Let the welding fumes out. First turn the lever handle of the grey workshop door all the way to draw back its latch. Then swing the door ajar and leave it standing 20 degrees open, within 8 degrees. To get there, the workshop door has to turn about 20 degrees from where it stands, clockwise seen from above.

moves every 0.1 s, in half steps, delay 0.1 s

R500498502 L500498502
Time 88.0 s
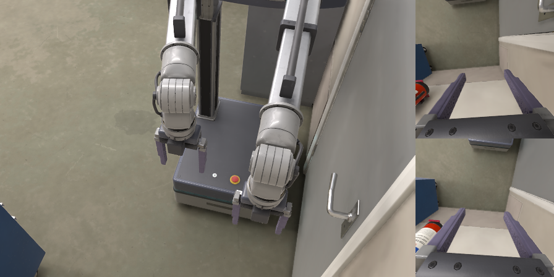C556 R483708374500600500597500476080e483645399 L523708337500600500597500476080e529645362

R493498505 L505498505498500498500
R484498514 L513498510497500494500
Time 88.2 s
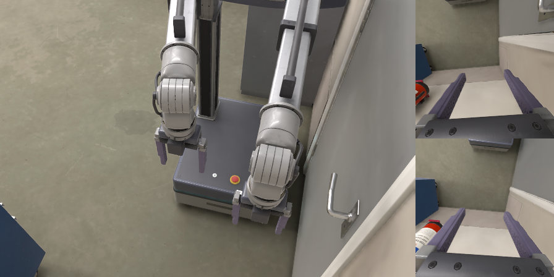C556 R483708374500600500597500476080e483645399 L523708337500600500597500476080e529645362

R466498528 L528496518496500485500
R446498543 L545494528493498477500
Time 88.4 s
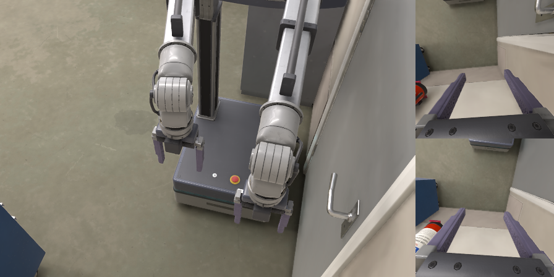C556 R481708375500600500597500476080e482645400 L525708338503600499597497476080e529645363

R424498558 L561488538490498470500
R410498571 L573482546489498464500
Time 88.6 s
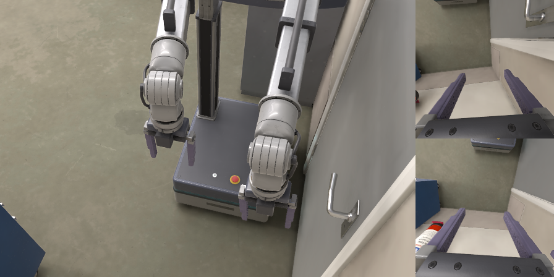C556 R474708380500600500597500476080e478645403 L530707341512599496597488477080e529645366

R403498576 L578476549489498460500
R403498576 L576468548487498460500
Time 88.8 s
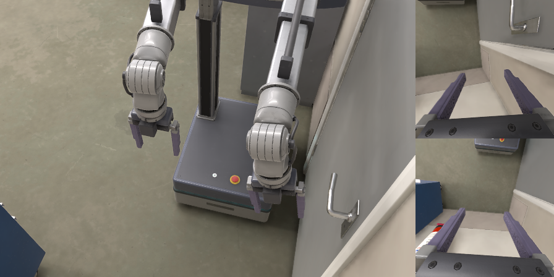C556 R465708387500600500597500476080e470645410 L538706345524597492594475478080e529645373

R403498574 L574464550487498460500
R403498574 L572456550487498460500
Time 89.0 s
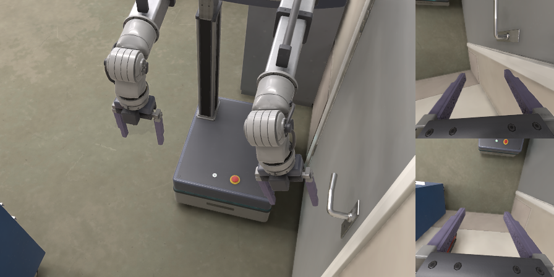C556 R455708395500600500597500476080e462645418 L545703350537592488590461480080e529645380

R401498574 L572450552489498458500
R403498574 L566446553489498460500
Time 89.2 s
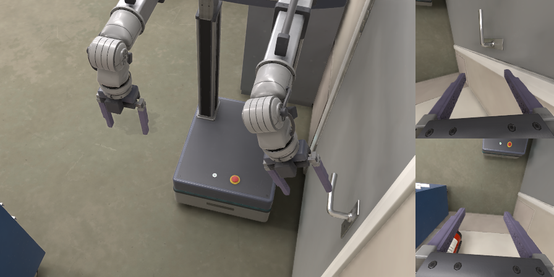C556 R445708402500600500597500476080e454645425 L553698355550585484584448483080e529645387

R403498574 L561440555487498460500
R403498574 L559434556487498460500
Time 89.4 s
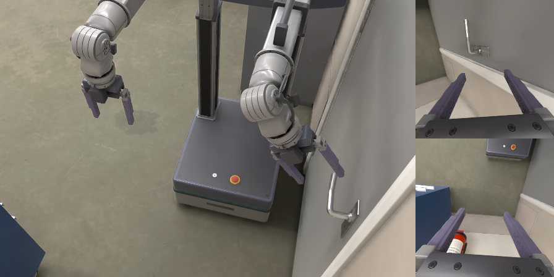C556 R436708409500600500597500476080e446645431 L559693360561577482576436486080e529645394

R403498574 L555430558487498460500
R403498574 L549426559489498460500
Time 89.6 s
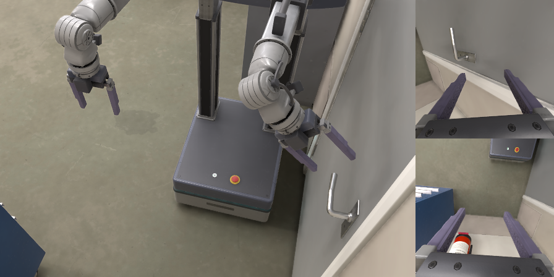C556 R426708417500600500597500476080e438645438 L565687366571567479566426490080e529645401

R408498571 L543426556489498462500
R417498562 L535430553491498464500
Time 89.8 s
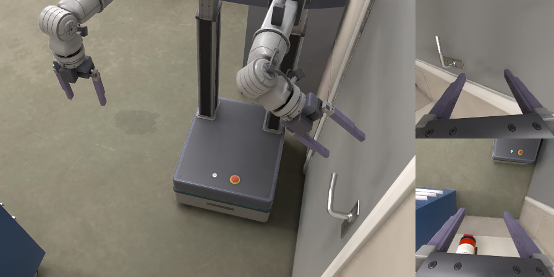C556 R416708424500600500597500476080e431645444 L570680372580555476555417493080e529645408

R439498546 L525444542492500473500
R460498531 L515462526494500483500
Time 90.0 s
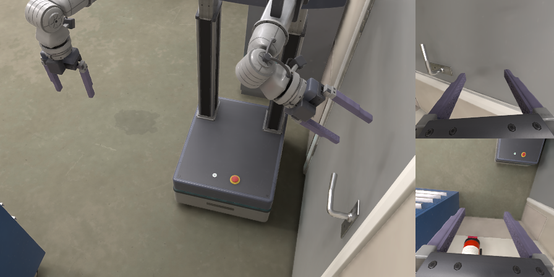C556 R408708430500600500597500476080e424645450 L573673377586545475545411496080e529645415

R480498517 L510480513497500492500
L505490505
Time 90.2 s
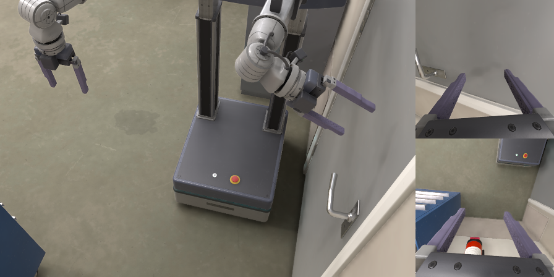C556 R404708433500600500597500476080e420645453 L574670379588540474541409498080e529645418

hold
L500498500500498500500
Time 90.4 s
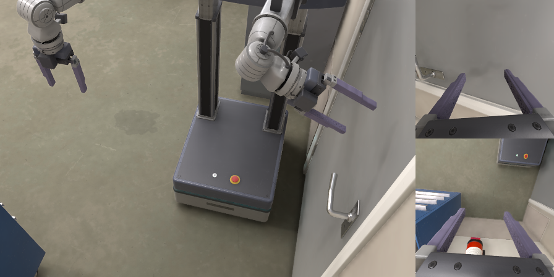C556 R404708434500600500597500476080e419645453 L575669380588539474540408498080e529645419

R500498500
L500498500500500500500
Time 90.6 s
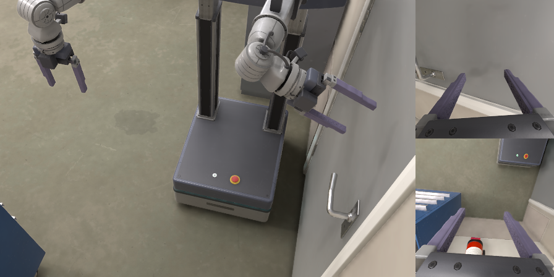C556 R404708434500600500597500476080e419645453 L575669380588539475540408499080e529645419

hold
hold
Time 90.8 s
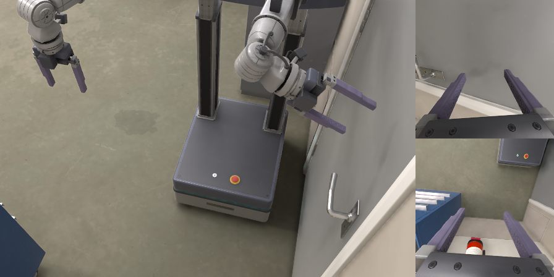C556 R404708434500600500597500476080e419645453 L575669379588539474540408498080e529645419

R502498500 L502498500
L504498501
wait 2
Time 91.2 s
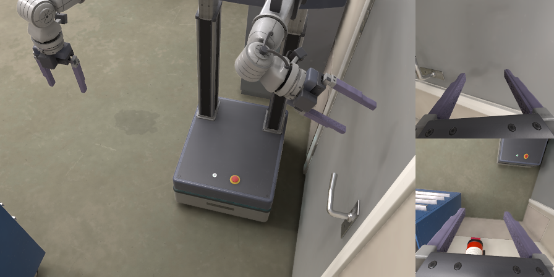C556 R404708434500600500597500476080e419645453 L575669379588539474540408498080e529645419

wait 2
R502504500 L500504500
R502512500e500514500 L500512500e500514500
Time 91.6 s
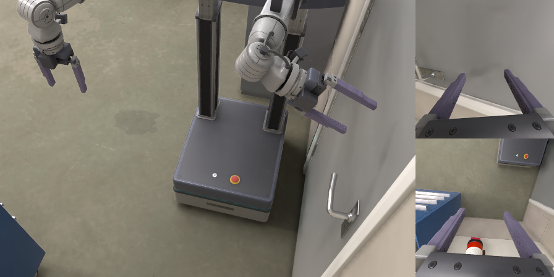C556 R404708434500600500597500476080e419645453 L575669379588539474540408498080e529645419

R500522500e500524500 L500522502e500524500
R500530500e500532500 L502532502e500532500
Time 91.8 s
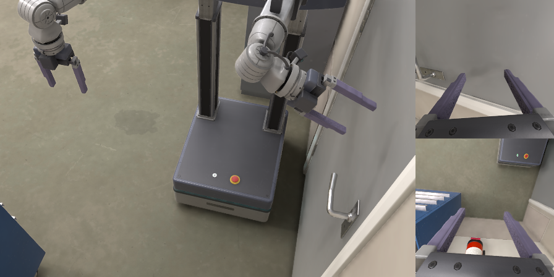C556 R404709434500600500597500476080e420646453 L575670379588539474540408498080e529646419

R500540500e500540500 L502540500e500540500
R502550500e500546502 L502548500e500546498
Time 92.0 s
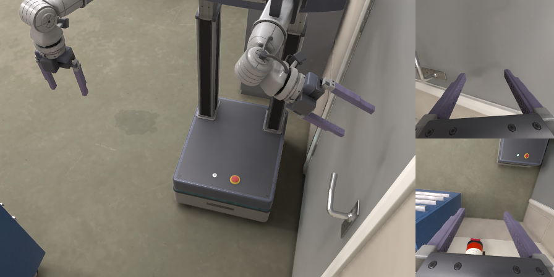C556 R404712434500600500597500476080e419649453 L575674380588539474540408498080e529649419

R502556500e500548502 L500556500e502548498
R502558500e500548502 L500558500e502548498
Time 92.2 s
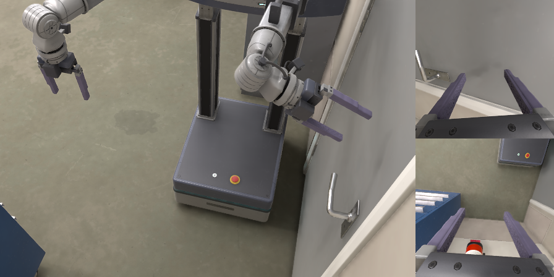C556 R404716434500600500597500476080e419654453 L575678380588539474540408498080e529654419

R500558500e500548500 L500556500e502548498
R500560500e500548500 L502554500e502548498
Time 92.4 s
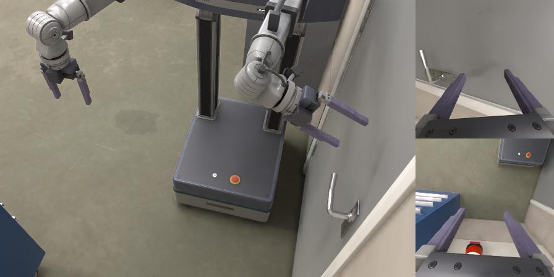C556 R404722434500600500597500476080e420659453 L575684380588540474541409498080e529659419

R500558502e500548502 L502552500e500548500
R502558502e500546502 L502550500e500546500
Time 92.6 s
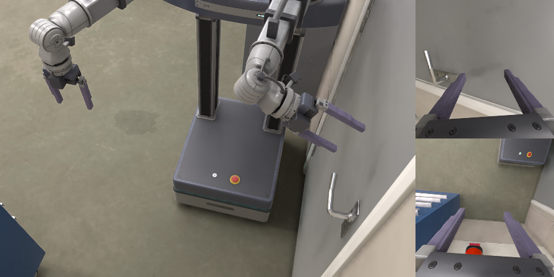C556 R404727433500600500597500476080e419664453 L575689380588541474541409498080e529664419

R502558500e500548500 L500550502e500548500
R500562500e500548500 L500554502e500548500
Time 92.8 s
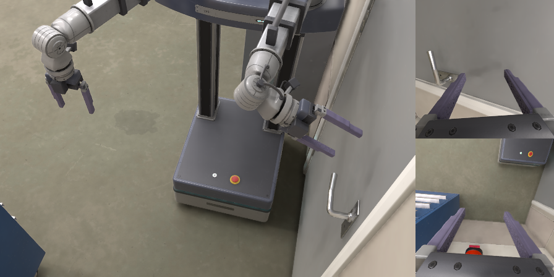C556 R404731434500600500597500476080e419669453 L575694379588541474541409498080e529669419

R500560500e500548500 L500554500e500548500
R500560500e500548500 L502552500e500548498
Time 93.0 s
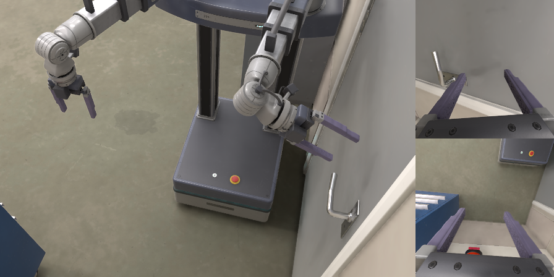C556 R404737434500600500597500476080e420674453 L575699380588541474541409498080e529674419

R502560500e500548500 L502552500e500548498
R502560500e500548500 L502552500e500548500
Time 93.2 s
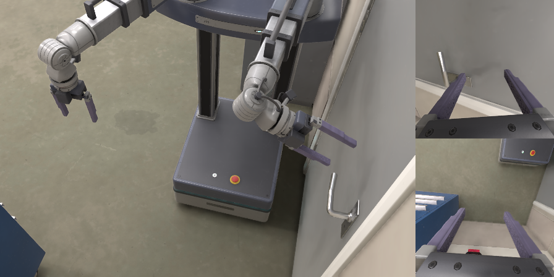C556 R404741434500600500597500476080e419679453 L575704380588541475542409498080e529679419

R502560500e500548500 L500550500e500548498
R500558500e500548500 L500550500e498548500
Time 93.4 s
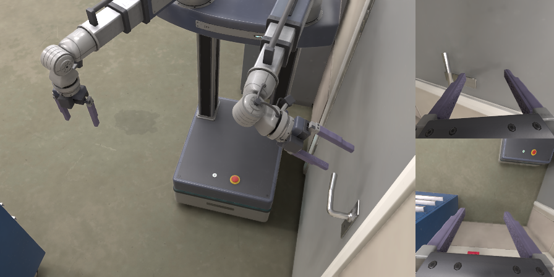C556 R404746434500600500597500476080e420684453 L575709380588541474542409498080e529684419

R500560500e500548500 L500552500e500548500
R500560500e500548500 L500552500e500548500
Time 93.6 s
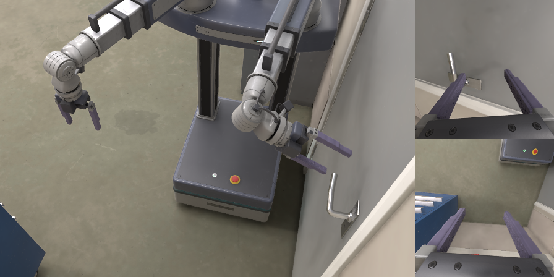C556 R404751434500600500597500476080e420689453 L575714380588540474541409498080e529689419

R500560500e500548500 L502552500e500548500
R500558500e500548502 L502550500e500548500
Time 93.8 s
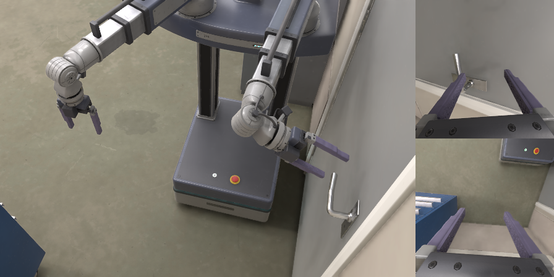C556 R404756434500600500597500476080e420694453 L575719379588541474542409498080e529694419

R502558500e500548502 L502550502e500548500
R502560502e500548502 L500552502e500548500
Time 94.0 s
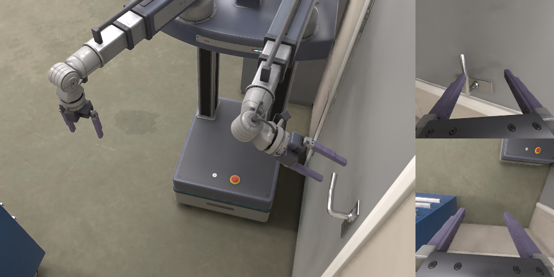C556 R404761433500600500597500476080e419699453 L575724379588540474541409498080e529699419

R502558500e500546502 L500550500e500546500
R500552500e500548500 L500546500e498548498
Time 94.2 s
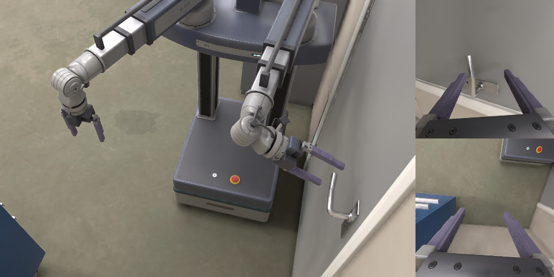C556 R404766434500600500597500476080e420704453 L575729380588540474541409498080e529704419

R500544500e500546500 L500536500e498546500
R500530500e500532500 L500526500e498532500
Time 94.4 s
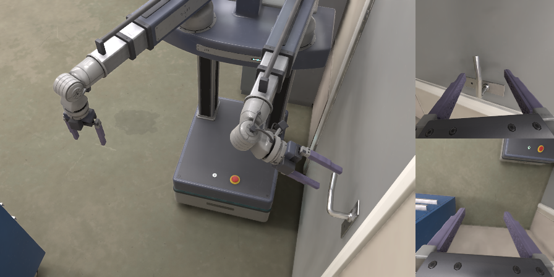C556 R404772434500600500597500476080e420709453 L575734380588540474541409498080e529709419

R500516500e500518502 L502514500e500518500
hold
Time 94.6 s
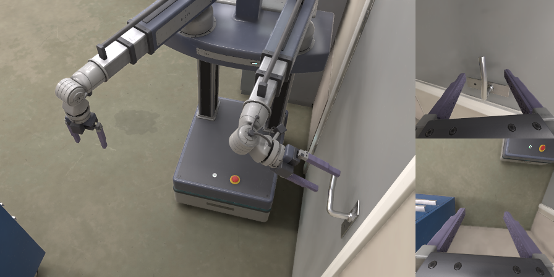C556 R404775434500600500597500476080e419713453 L575737380588539474540408498080e529713419

hold
hold
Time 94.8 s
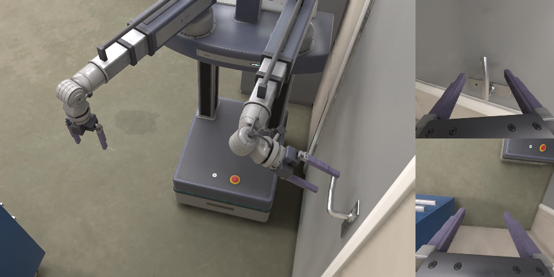C556 R404776433500600500597500476080e419713453 L575738380588539474540408498080e529713419

hold
L510502497502500502460
L521508495501500504460
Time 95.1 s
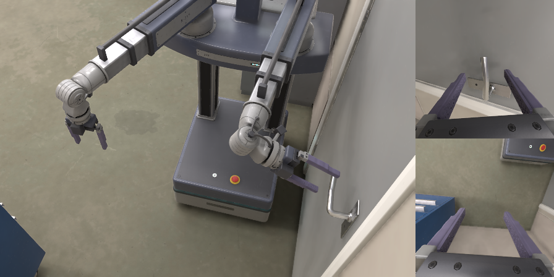C556 R404776433500600500597500476080e419713453 L575738380588539474540408498080e529713419

L530512490501500506460
L532514488501500508500
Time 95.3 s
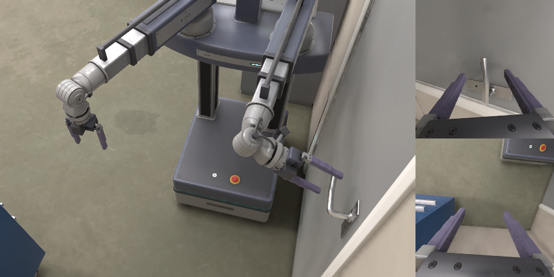C556 R404776433500600500597500476080e419713453 L578739379588541475541409498080e531713418

L530512490501500506460
L523510493501500506460
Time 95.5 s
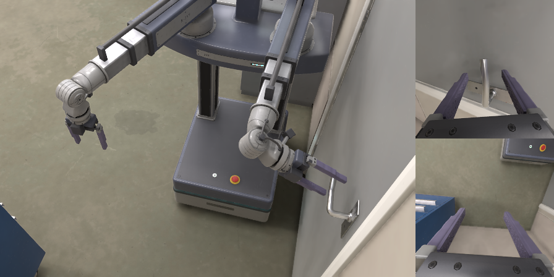C556 R404776433500600500597500476080e419713453 L581740377587543475544410497065e534713417

L515506494501500504460
L508504497502500502460
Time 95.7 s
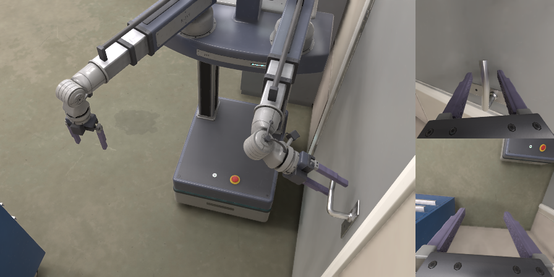C556 R404776433500600500597500476080e419713453 L583741377586545475545411497047e536713416

L504500499500502500460
L502498500500502500467
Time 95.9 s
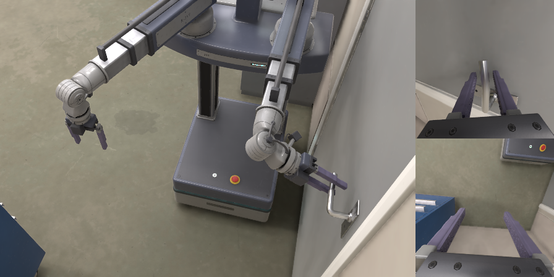C556 R404776433500600500597500476080e419713453 L583742376586545475546411496029e537713416

L502498500500500500500
L500500500
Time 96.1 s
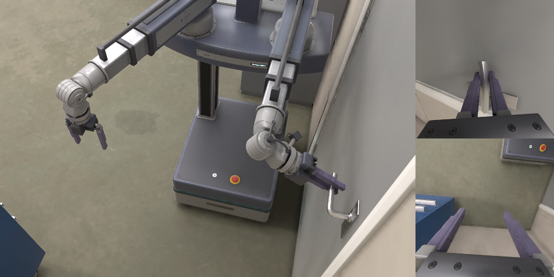C556 R404776433500600500597500476080e419713453 L584742376586545475546411496016e537713416

hold
L500502500498498502500
L500506500495496505500
L500514500488492513500
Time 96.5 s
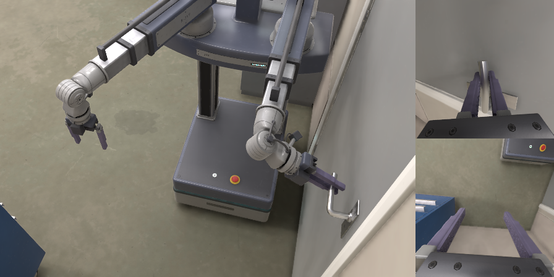C556 R404776433500600500597500476080e419713453 L584742376586545475546411496016e537713416

L498524498479488519500
L499532496474484527500
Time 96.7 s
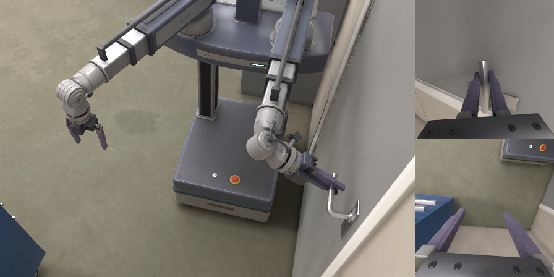C556 R404776434500600500597500476080e419713453 L584742376585546474548412500016e538713416

L497536494474484529500
L497534490474484529500
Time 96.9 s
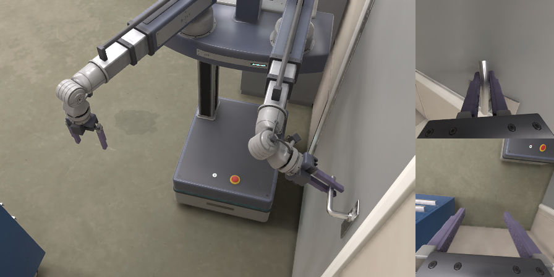C556 R404776434500600500597500476080e419713453 L583745376582551474555417509016e539713417

L496534487474486531500
L494534483474488531500
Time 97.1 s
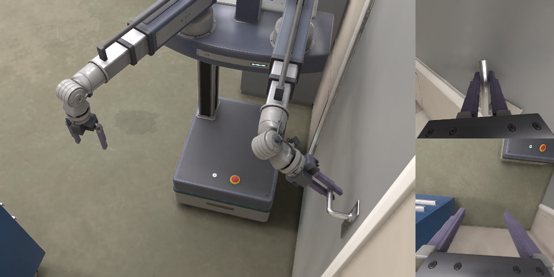C556 R404776434500600500597500476080e419713453 L583749375578556472562424518016e541713417

L492532481473490533500
L492528481476492531500
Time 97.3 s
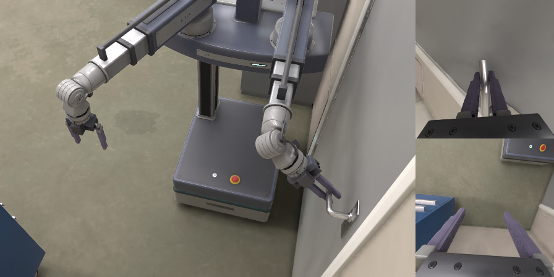C556 R404776434500600500597500476080e419713453 L582752374573561469569432526016e543713417

L494524481480494528500
L494518483485494522500
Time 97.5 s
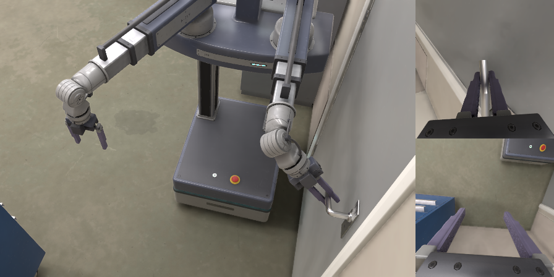C556 R404776434500600500597500476080e419713453 L582754372567566465574441532016e545713419

L496512487490496517500
L497510490492496511500
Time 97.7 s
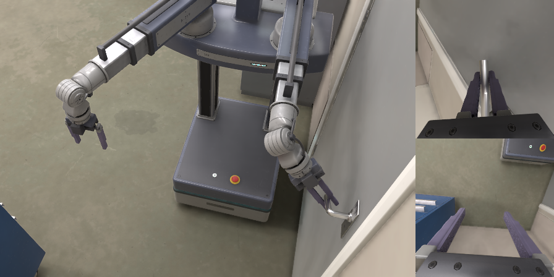C556 R404776434500600500597500476080e419713453 L581756371563568462578448535016e547713419

hold
R502500498 L497510490495498509500
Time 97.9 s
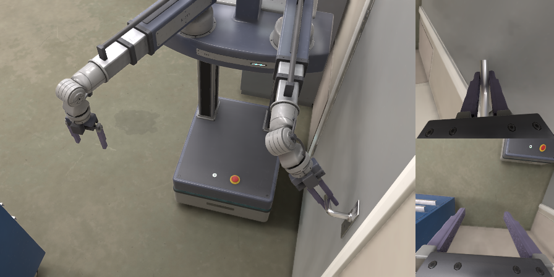C556 R404776434500600500597500476080e419713453 L581756371562569462578449536016e547713419

hold
hold
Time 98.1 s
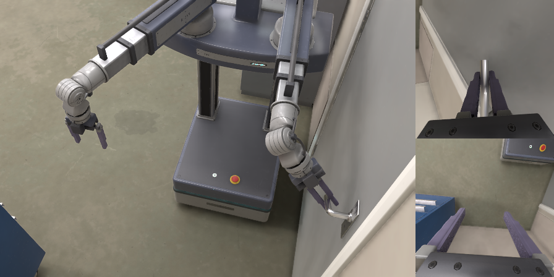C556 R404776434500600500597500476080e419713453 L581756371562569462578449536016e548713419

L493510491
L487510494495500507500
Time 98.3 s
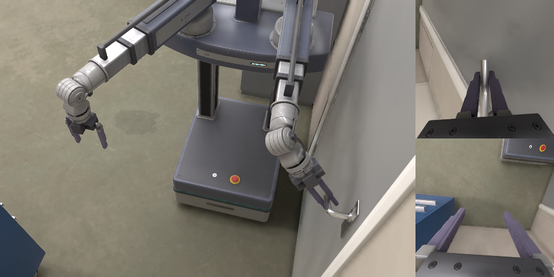C556 R404776434500600500597500476080e420713453 L581756371562569462578450536016e548713419

L476510497497502508500
L466510501497504508500
